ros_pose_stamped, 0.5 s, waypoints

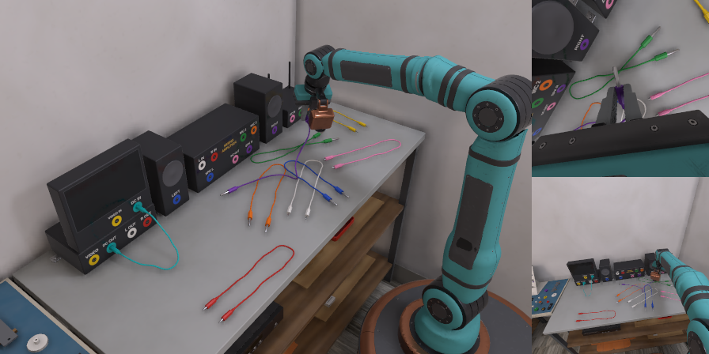R 667 -196 143, 26 -14 -95, -70 -71 -9, 12. Camera -19 1035 955, 46 -66 -60, -83 -56 -2
pose: {position: {x: 0.6671, y: -0.1963, z: 0.1431}, orientation: {x: 0.913, y: -0.380, z: 0.150, w: 0.012}}
gripper: {position: 0.0124}

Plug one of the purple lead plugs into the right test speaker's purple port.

pose: {position: {x: 0.6425, y: -0.2197, z: 0.0224}, orientation: {x: 0.927, y: -0.369, z: 0.060, w: 0.024}}
gripper: {position: 0.0001}
